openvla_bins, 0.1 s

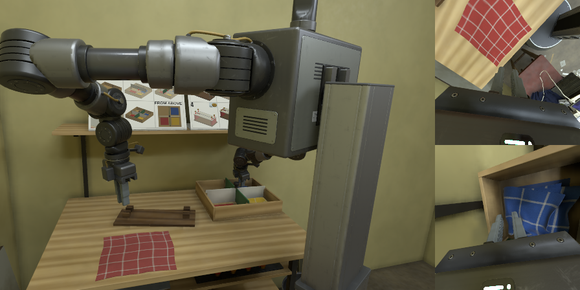R 134 210 1608, 6 73 68, 37 62 -69, 20. L -279 162 853, 3 96 29, 73 18 -66, 16. Base. Camera 614, 4 -97 -22

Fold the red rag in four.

132 120 116 131 128 128 46 128 128 128 128 128 128 38 128 128 128
